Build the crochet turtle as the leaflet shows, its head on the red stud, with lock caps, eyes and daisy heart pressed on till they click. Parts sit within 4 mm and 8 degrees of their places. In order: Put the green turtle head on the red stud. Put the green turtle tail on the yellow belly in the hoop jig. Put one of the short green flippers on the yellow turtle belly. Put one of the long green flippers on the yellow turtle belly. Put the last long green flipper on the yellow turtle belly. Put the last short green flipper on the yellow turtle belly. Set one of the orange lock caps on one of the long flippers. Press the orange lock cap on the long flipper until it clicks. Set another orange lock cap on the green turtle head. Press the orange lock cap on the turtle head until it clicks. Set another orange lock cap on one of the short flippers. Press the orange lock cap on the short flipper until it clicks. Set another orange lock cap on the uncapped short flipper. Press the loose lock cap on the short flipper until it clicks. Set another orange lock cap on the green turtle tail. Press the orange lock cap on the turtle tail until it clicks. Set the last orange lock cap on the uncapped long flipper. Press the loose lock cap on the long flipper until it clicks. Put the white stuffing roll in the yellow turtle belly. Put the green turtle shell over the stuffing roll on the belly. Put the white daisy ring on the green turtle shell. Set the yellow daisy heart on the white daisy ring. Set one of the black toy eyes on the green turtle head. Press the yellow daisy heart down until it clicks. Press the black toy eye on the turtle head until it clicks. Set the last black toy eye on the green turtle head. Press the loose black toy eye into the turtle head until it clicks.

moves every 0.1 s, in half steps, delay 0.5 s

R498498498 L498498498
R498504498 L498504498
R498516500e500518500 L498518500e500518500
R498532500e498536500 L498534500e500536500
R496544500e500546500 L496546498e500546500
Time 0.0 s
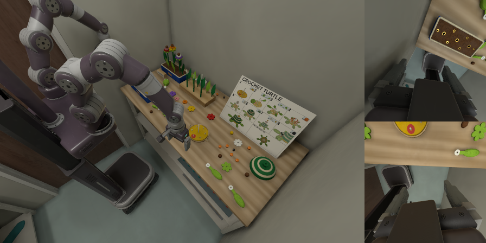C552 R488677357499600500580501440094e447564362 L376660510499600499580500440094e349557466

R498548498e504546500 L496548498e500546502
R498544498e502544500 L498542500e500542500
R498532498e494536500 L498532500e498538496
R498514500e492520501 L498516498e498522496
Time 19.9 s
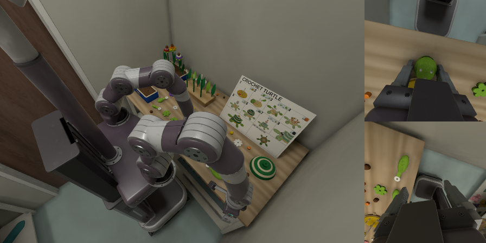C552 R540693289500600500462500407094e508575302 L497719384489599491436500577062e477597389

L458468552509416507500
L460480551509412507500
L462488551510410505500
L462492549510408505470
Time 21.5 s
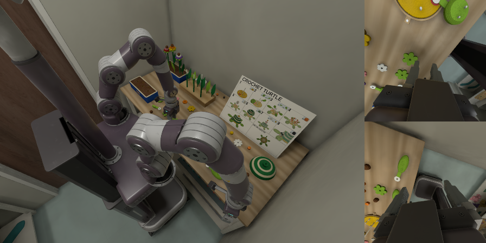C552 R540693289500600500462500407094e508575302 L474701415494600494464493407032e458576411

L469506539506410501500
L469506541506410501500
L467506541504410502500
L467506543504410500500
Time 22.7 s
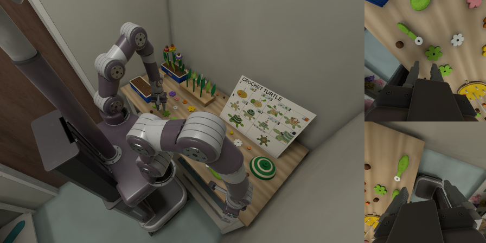C552 R540693289500600500462500407094e508575302 L455704440499600498600501500032e446579430

L478504528502462500500
L484502521502474500500
L489502511502484500500
L494500504500492500500
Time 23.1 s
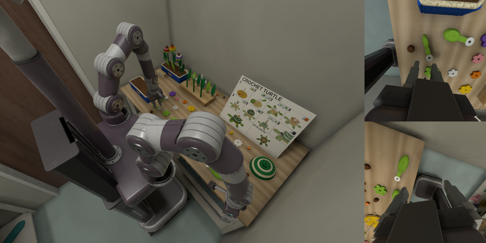C552 R540693289500600500462500407094e508575302 L448707449500600499580501559032e440581437

L496498502
hold
hold
hold
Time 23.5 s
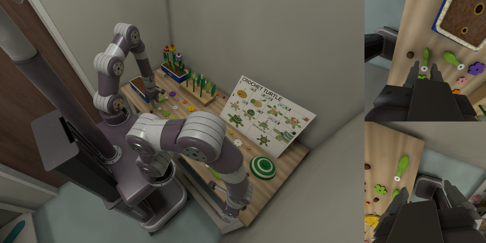C552 R540693289500600500462500407094e508575302 L443708456500600500558500582032e436582441

hold
hold
hold
L500500498
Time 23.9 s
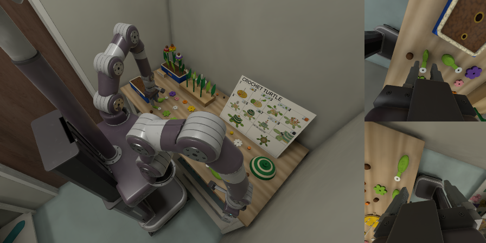C552 R540693289500600500462500407094e508575302 L443708457500600500555500584032e435583442

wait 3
L492510503
L489524507
L487534507
L488536505
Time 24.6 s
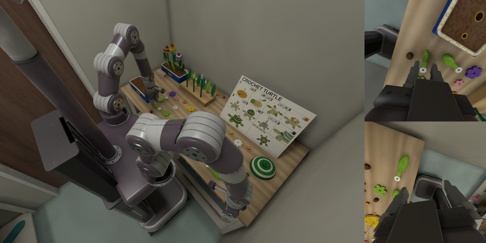C552 R540693289500600500462500407094e508575302 L443708456500600500555500584032e435583441

L492532503
L496524500
L498516500
L498510498
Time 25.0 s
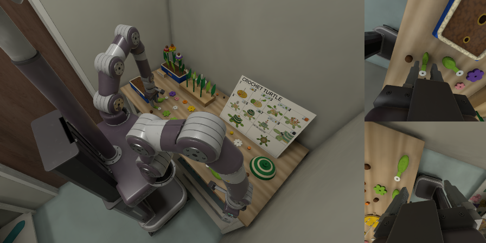C552 R540693289500600500462500407094e508575302 L441712457500600500555500584032e435585443

L498504498
hold
hold
L500500500502500500468
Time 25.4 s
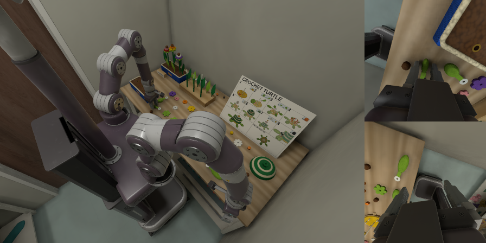C552 R540693289500600500462500407094e508575302 L440718458500600499555501584032e436591448

hold
L498498498500500500500
hold
hold
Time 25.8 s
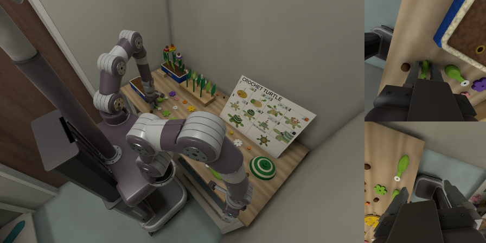C552 R540693289500600500462500407094e508575302 L440719458500600500555500584032e436593448

hold
L500486500
L504472498
L523466486500504500500
L548466476500510500500
L573472464500526500500
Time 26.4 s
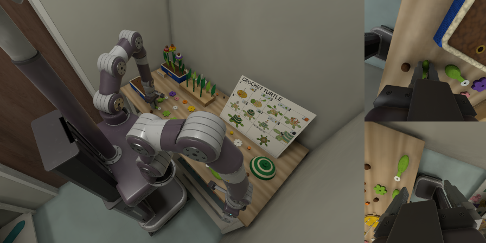C552 R540693289500600500462500407094e508575302 L440719458500600500555500584017e436593448

L591480456500542500500
L598488452498554500500
L602494451498562498500
L600498452498568498500
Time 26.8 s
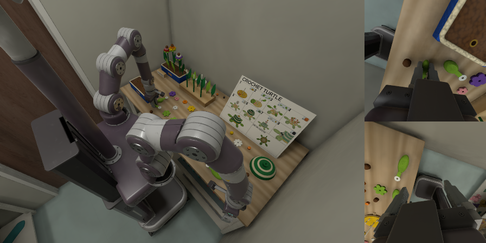C552 R540693289500600500462500407094e508575302 L442715457500600500556500583017e437588445

L600500450500572498500
L600500452500572498500
L600502452498574498500
L600502450498574498500
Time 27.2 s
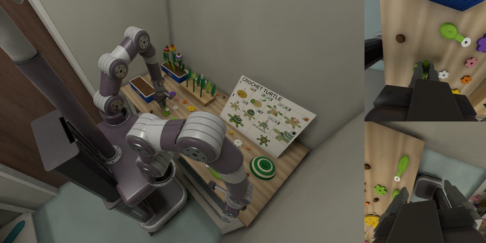C552 R540693289500600500462500407094e508575302 L461710449499600501577500564017e449585435

L600502450500576498500
L598504452500572498500
L598506452498568498500
L593506456498560498500
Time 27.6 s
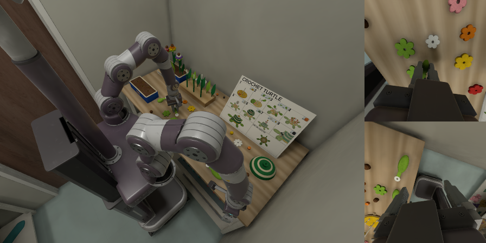C552 R540693289500600500462500407094e508575302 L485710438499600501599501511017e465588422

L585506459500552498500
L573504464500542498500
L558502471498532498500
L542502478498522498500
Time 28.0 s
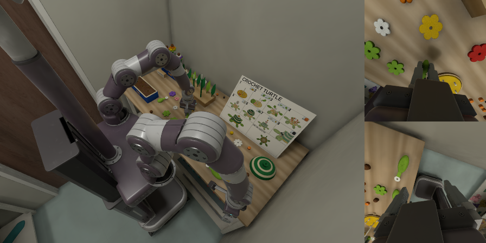C552 R540693289500600500462500407094e508575302 L507711427499600501591501459017e475595413

L529502486500514498500
L515500493500508498500
L506500496
L502498498
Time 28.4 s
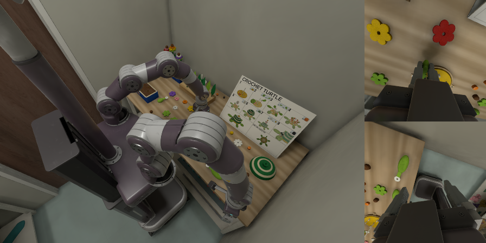C552 R540693289500600500462500407094e508575302 L522713420499600501573501432017e480601408

hold
L498498500
hold
hold
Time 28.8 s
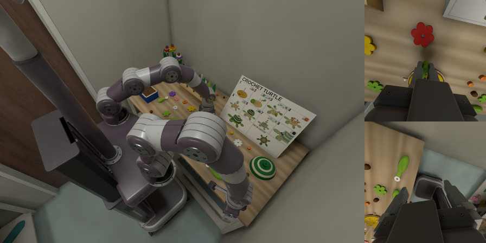C552 R540693289500600500462500407094e508575302 L530713417500600500564500423017e483605406

hold
hold
hold
hold
L496498502
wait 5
